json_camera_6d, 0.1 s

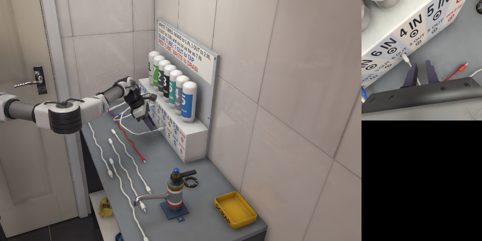R -129 25 1405, 44 76 48, 2 53 -85, 23. Base. Camera 856, 5 -85 -52
{"arm": {"position": [-0.129, 0.025, 1.405], "rotation": [0.896, -0.385, -0.219, 0.019, 0.528, -0.849], "gripper": 0.023}, "base": [0.000, 0.000, 0.000]}

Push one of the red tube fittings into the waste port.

{"arm": {"position": [-0.136, 0.039, 1.376], "rotation": [0.875, -0.257, -0.410, -0.240, 0.505, -0.829], "gripper": 0.023}, "base": [0.000, 0.000, 0.000]}
